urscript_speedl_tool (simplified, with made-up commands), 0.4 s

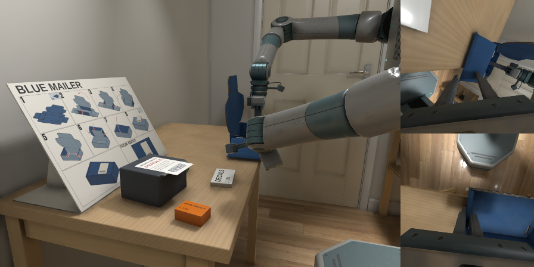R 238 273 1103, 0 100 2, -29 1 -96, 9. L 209 266 821, 26 46 85, -33 -78 53, 54. Base. Camera 1055, 0 24 97, 100 0 0

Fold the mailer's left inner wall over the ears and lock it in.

right: speedl(in_tool([-0.001, 0.000, 0.001, 0.00, 0.00, 0.00]), a=5)
right: rq_move(254)
left: speedl(in_tool([-0.013, 0.108, 0.030, 0.34, 0.18, 0.02]), a=5)
left: rq_move(147)
set_base([0.000, 0.000, 0.000])
